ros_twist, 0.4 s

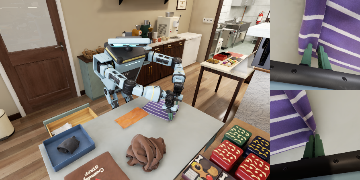R 641 -1 826, 20 7 -98, 94 27 21, 2. L 548 177 815, -1 0 -100, -93 -37 1, 16. Base. Camera 1145 -833 1649, -65 56 -51, 66 76 0

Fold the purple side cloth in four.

right_twist: {linear: {x: 0.000, y: 0.000, z: 0.000}, angular: {x: 0.00, y: 0.00, z: 0.00}}
right_gripper: {position: 0.000}
left_twist: {linear: {x: -0.004, y: -0.004, z: 0.000}, angular: {x: 0.00, y: 0.00, z: 0.00}}
left_gripper: {position: 0.009}
cmd_vel: {linear: {x: 0.000, y: 0.000}, angular: {z: 0.000}}
